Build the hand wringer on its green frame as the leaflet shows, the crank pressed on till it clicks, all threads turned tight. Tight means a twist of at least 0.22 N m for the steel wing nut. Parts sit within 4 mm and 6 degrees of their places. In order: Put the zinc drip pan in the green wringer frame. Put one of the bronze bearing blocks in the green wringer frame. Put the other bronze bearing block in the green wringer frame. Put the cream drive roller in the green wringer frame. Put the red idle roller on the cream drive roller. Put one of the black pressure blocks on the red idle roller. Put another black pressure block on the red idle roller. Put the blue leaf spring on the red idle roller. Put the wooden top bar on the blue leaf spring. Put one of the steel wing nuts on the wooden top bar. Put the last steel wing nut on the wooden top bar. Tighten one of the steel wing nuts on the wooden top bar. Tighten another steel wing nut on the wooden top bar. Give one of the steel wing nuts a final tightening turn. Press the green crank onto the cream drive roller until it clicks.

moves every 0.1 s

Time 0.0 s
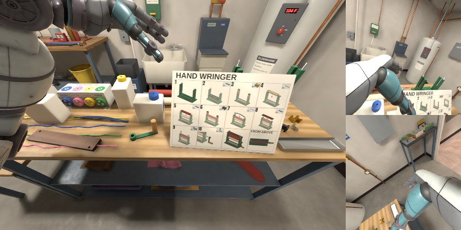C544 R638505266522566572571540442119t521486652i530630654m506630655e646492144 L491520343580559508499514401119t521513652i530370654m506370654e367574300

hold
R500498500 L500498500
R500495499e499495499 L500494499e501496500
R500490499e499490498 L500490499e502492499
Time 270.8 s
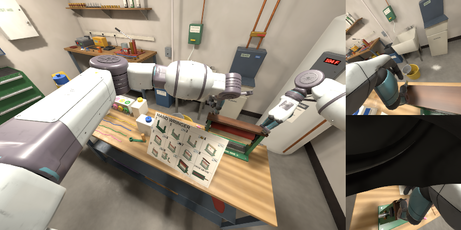C544 R623615345498600502418499442010t524536633i526580635m509554593e662568257 L560615384503600500520499402010t524464633i526420635m508446593e450547349

R499522501498487498500e494502513 L500523498
R499519499498515498500e503502491 L499520498500514502500e492504500
R499508498499538499500e512499471 L500508499500538501500e466493501
R500499498500549499500e517492456 L499498500501549500500e453489500
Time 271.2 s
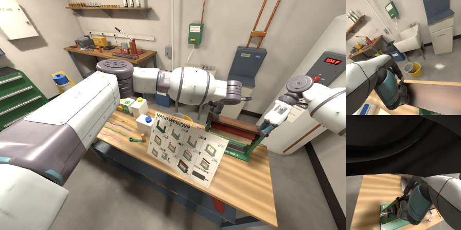C544 R622622345500600500411500454010t524536633i526580635m509554593e662568254 L560622383500600500506500400010t524464633i526420635m508446593e449549349

R499499498500552500500 L498499498500552500500
R500499499501549501500 L499500498499549499500e458496497
R501499500501545501500 L500500499499545499500
R500500499501541501500 L500499499500541499500i500502499e475495497
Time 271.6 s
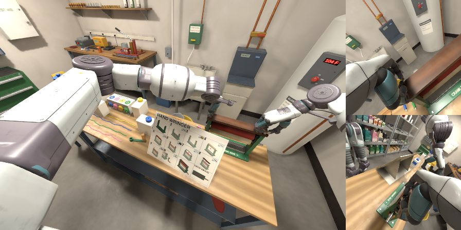C544 R623622346500600499403501524011t524535633i526580635m509554593e669564236 L560622384499600500439500421011t524464633i526418636m508446593e433546348

R499500499501536501500t501501500 L500500499500536499500i500503499
R499499499501532500500 L499499500499532499500
R499499499501530500500 L499499500499530499500
R499499499501529500500 L500499501499529499500
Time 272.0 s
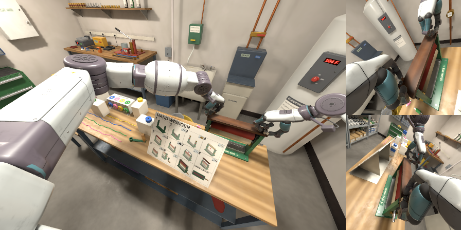C544 R623622346500600499426501567011t523535633i526580635m509554593e672558223 L560622383499600501408500460011t524464633i526419635m508446593e428545348

R499499499501529500500t502502500 L500499500499529499500
R499499499501530500500 L500499499499529499500i500502499e506513501
R499499499501530500500 L499499499500529499500
R498499499501530500500 L500498500500530500500e516517501
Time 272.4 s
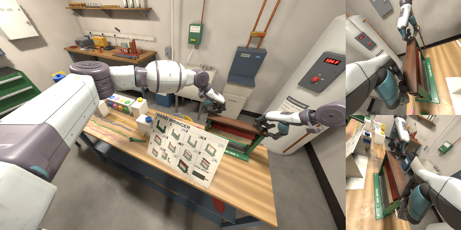C544 R623622345500600499462501592010t524536633i526580635m509554593e672554217 L560622383501600501400501502011t524464633i526420635m508446593e431551348

R498500499501531500500 L500500500500531500500
R498500500501532499500 L500499500500532500500e527514501
R498499501500535499500e500501508 L500501500500534501500
R499498501501537499500 L500500501500537501500
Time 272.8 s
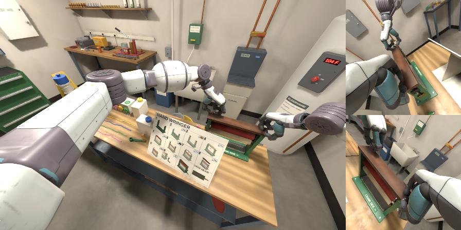C543 R623622345499600499509501600010t524537633i526580635m509554593e672554217 L560622383501600501413500549011t524464633i526420635m508446593e442558348

R499498501501540499500 L500501500500540501500
R499500501500546499500t501501499 L500501500501545501500e555499498
R499499502500550499500 L500500501501549501500
R499498502500552499500e488526553 L500501502501551501500e567489491
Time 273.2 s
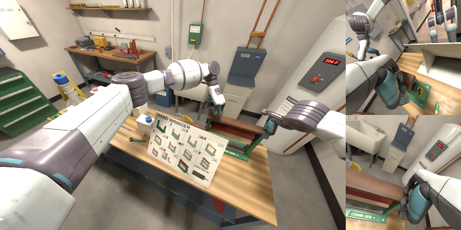C543 R623622345498600500568501573010t524537633i526580635m509554593e670562230 L560622383502600500461501592010t524464633i526420635m508446593e464559348

R499498501499546498500 L500500501501545502500
R499498501499527498500 L500499501501526502500i500501500
R498499501499509498500t501501499
Lt499500500
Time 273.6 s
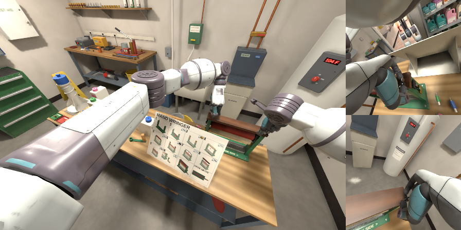C544 R623622345499600500592501538010t524536633i526580635m509554593e666568242 L561622383502600499503501600011t525464633i526420635m508446593e479557344

hold
L499501501501500501500
R501500501t500499500i500501500 L500500501t500501500i500501500
R500491500500494500500t500497500i500503500 L500491501500494500500t500503500i499498500
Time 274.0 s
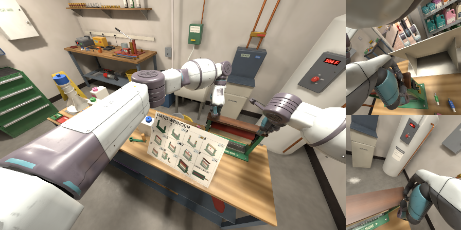C543 R622622346500600500592500538010t525536633i526580635m509554593e666568243 L560622383501600500502500600011t524464633i526420635m508446593e480556345

R499478500500486500500t500496500 L499479501500486500500i499497500
R499479500500471500500i499502500 L498479500500471500500e464493509
R499491499500455501500t499499500 L498490499500455500500e444500511
R499499498501450501500 L499499499499450499500e435507509
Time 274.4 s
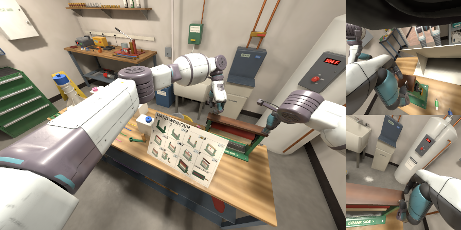C544 R622616346500600499568501573015t525533633i526583635m509554593e670561232 L560615384499600501461499592015t524467633i526417635m508446593e465555348

R500499499502452501500 L500500500499452498500
R501499500501456502500 L500499501499455498500e443499502
R502500500501461502500 L500500501500460498500
R502500500501465502500 L500500500500465498500e459489499
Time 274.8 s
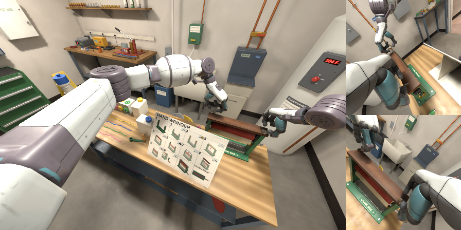C544 R622615345501600499509501600015t524533633i526583635m509554593e673553217 L560615384499600501413499549015t524467633i525417635m508446593e443554349

R502501500500466502500t500501500i500499500 L500500499500466498500t500499500i500502500e466479499
R501500501500468502500 L499500500500468498500e473467498
R501499501501471502500t501505499i501495499m500500498 L499500500500470498500t501495498i501505498m500500498
R500500501501472501500t500502500i500498500m500500501 L500501500500471499500t500498500i500502500m500500501
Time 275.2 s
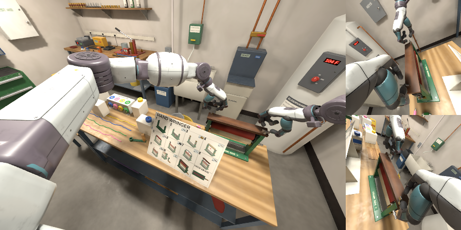C544 R623615346500600500462500593013t524535633i526581635m509554592e673552216 L560615384500600500400500503012t524465633i526419635m508446592e432542348

R500502500500472501500t500502499i500497499m500499500 L500502499500472500500t500498499i500503499m500500499e494464498
R501501501500472501500t501506498i501494498m500500497 L500500500501473499500t500502501i500499501m500500501
R501500501500473501500t500500501i500501501m500500501 L500500500501474499500t500501500i500501500e501473497
R500500500499474501500t500501500i500499500m500501500 L500500499500474500500t500500501i500499501e500494499
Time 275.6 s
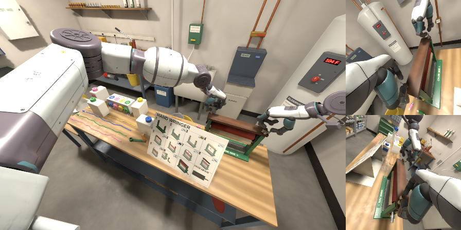C543 R623615346500600501428499569005t525539631i527576634m509554591e672555221 L560615383500600500407501463011t524464633i526421635m509446592e431528347

R500500500499474500500t499497502i499504502m500500502e497507522 L500500500500474500500i500499500e498512501
R500501501499470500500m500500501 L500502500500470500500e498531503
R500499502500464500500 L501499501501463500500e503544503
R500501501499459500500t500499500 L500500501501458500500e514542503
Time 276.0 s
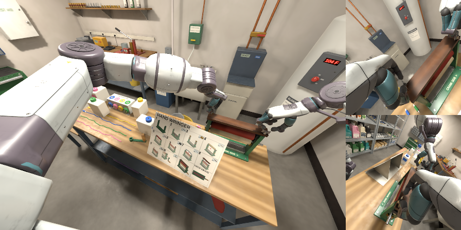C543 R623615346499600501405499530010t524537633i526580636m509554593e671559233 L560615383500600500434500425010t524464633i526420635m509446593e431539348

R501501501499454499500 L501500501500454500500
R501501501499449499500 L501500500500449501500
R501500501499446499500e481510554 L501500499501446501500e552504503
R500502501499448499500 L501502499501447502500
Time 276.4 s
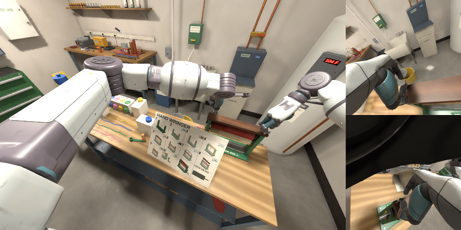C544 R623615346498600501409499458010t524536633i526580636m509554593e664565253 L560615384502600500502500400010t524464633i526420635m509446593e446547349

R499511501499466498500 L500512499500465502500
R499522501499489498500 L500524498500489502500e517513499
R500519499499517498500 L499520499500517502500e488502500
R500507499499539499500 L499506499501539501500e464493501
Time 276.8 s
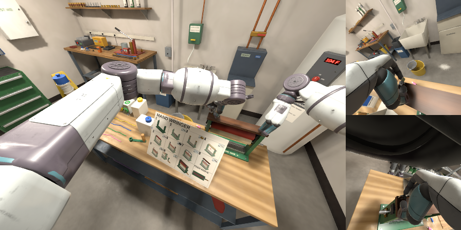C544 R622622346499600500419500441010t524536633i526580636m509554593e661568258 L560622383500600500521500402010t524464633i526420635m509446593e453551349

R500498498499550499500 L499498499501550500500e452490500
R499499497500552500500 L498500497500552500500
R500499498501549501500 L499500498499549499500e458496497
R501500499501545501500 L500500500499545499500i500502500
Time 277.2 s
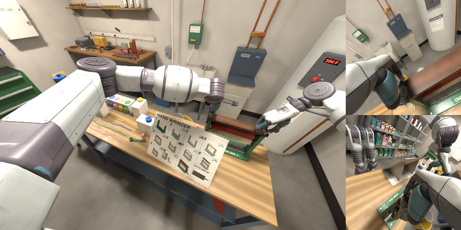C543 R623622346501600499401501510011t523536633i526580636m509554593e668564240 L560622383499600501451500413011t524464633i526418635m509446593e435547349

R501500499501540501500 L500500500499540499500i500503500
R500500499501535501500e508482465 L500500499499535499500e485496498
R499500498501532501500 L500499499499533499500
R499499499501531500500t502501500 L500498500499531499500i500502499
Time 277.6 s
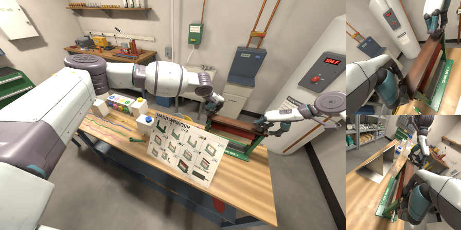C544 R623622346500600499420500560011t523536633i526580636m509554593e671558225 L560622383499600501412500452011t524464633i526419636m509446593e429545348

R499499499501531500500 L500499500499530499500
R499499499501530500500 L500499500500529499500
R498499499501529500500t502502500 L500499500500529499500e507513500
R498499499501529500500 L499499500499529499500
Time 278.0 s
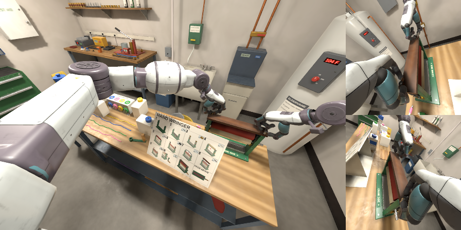C544 R623622346500600499453501588011t524536633i526580636m509554593e672554218 L560622383500600501400500494010t524463633i526420635m509446593e430551348

R498499499501531500500 L500499500500530500500e517517501
R498500499500532500500 L500502499500531500500
R498499500500532499500 L500500500500532500500
R498499501501535499500 L500500500500535501500e535509501
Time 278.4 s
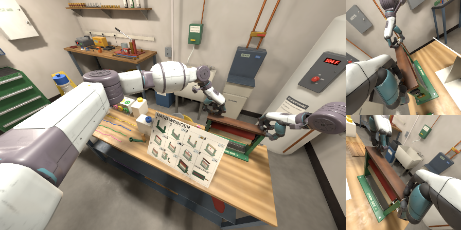C543 R623622345499600499498501600010t524537633i526580636m509554593e672553216 L560622383501600500408501539010t524463633i526420635m509446593e438559348

R498499501501538499500 L500500500500537501500
R499499500500541499500 L500500500501540501500e550500499
R499499501500546499500 L500501500501546501500
R499498502500551499500t501500499 L500500501501550501500e566491494
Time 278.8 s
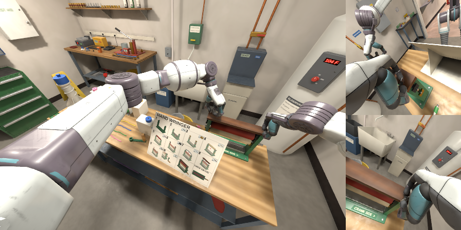C543 R623622346498600500556501583010t524536634i526580636m509554593e671560226 L560622384502600500447501585010t524463633i526420635m509446593e459560348

R499500502499553498500 L500502501501552502500
R499499502499543498500 L500500502501542502500
R498498502499522498500 L500499502501521502500
hold
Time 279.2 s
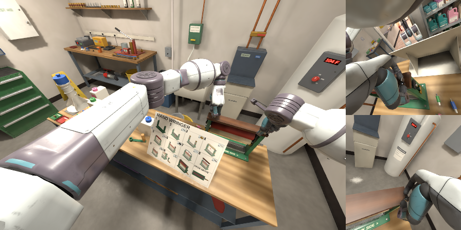C544 R622622345498600500592501539011t524536633i526580636m509554593e666570242 L560622383502600499502501600010t525464634i526420635m509446593e479557344

Rt501501500 L498499500502501502500
hold
L500501501500500501500
Rt499500501
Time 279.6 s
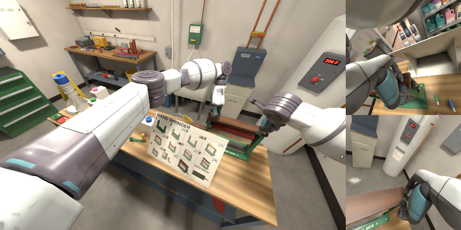C543 R622622346499600500592501538010t525536633i526580636m509554593e666570243 L560622383501600500503500600010t524464634i526420635m509446593e480557345

hold
R500495500500497500500t499497500i500503499 L499494501500496500500t500503500i500498500
R500483500500489500500t500496500 L499482501500488500500e484490505
R500478500500476500500t500497500i500502500 L499478500500476500500i500497500e469490508
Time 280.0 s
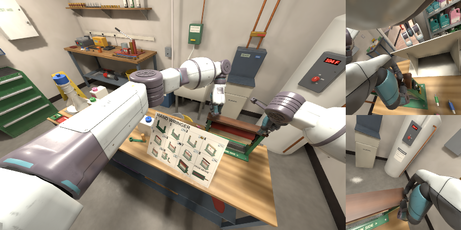C544 R622619345500600500589501545014t524534633i526582635m509554593e667568241 L560619383500600500495500600013t524465633i526418635m509446593e477555345

R500486499501460500500t500499500 L499486499500460500500e450499510
R500497498501451501500 L499497499500451499500e437508509
R500500498501451501500 L499500500499451498500
R500499500501454502500 L500498500499454498500e440501502
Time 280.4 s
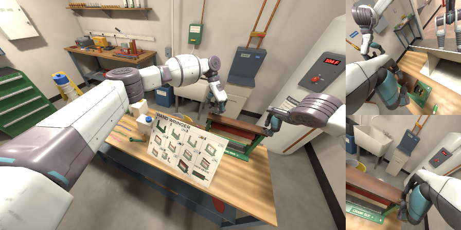C543 R622615346501600499543500590015t524533633i526583635m509554593e672557224 L560615384499600501435499576015t524466633i526417635m509446593e455556349

R501501500501459502500 L500500500499458498500
R502501500501464502500 L500499500500463498500e457487499
R502501500501466502500 L500500500500466498500t500499500e464479499
R502500500501467502500t500501500 L500499500500468498500e471470499
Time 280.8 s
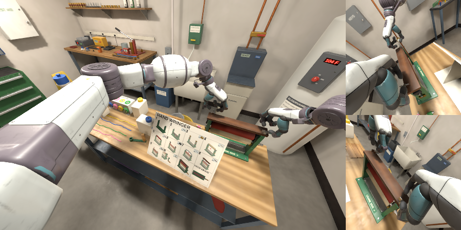C544 R623615346501600500488500599015t524533633i526583635m509554593e673552216 L560615384499600501404499529015t524466633i526416635m509446593e437550349

R501501500500470501500t500504499i500496499m500500499 L499502499500469498500t500496499i500504499m500500499
R500500501500471501500t500502500i500498500m500501500 L500500500500470499500t500499500i500502500m500500501e485467498
R500500501500471501500t500502499i500498499m500500499 L500500500500471499500t500499499i500502499m500500501
R501501501500472501500t500498500i500500501m500500501 L500500499500473499500t500502500i500500501m500500501
